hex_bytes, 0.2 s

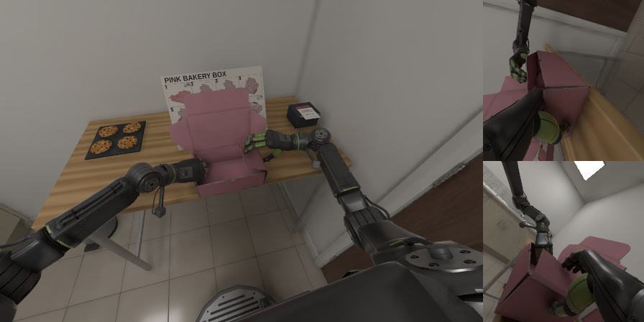R 52 469 456, -70 71 7, -71 -70 -7, 74, tips 15 2 124, 21 90 125, 4 91 125, -12 92 122, -28 95 107. L -167 532 418, -9 74 67, -99 1 -14, 3, tips 14 -36 123, 20 -55 124, 4 -54 125, -12 -54 121, -28 -54 109. Base. Head -17 48. Camera 1421, 0 74 67, 100 0 0

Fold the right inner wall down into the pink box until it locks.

7CB80286F9657A679149C8007D57FF7FF7D88008007DC8008007D78007FF7D3811800800800800800800FFF800800800800800800800800800800800800800800800800800800800800
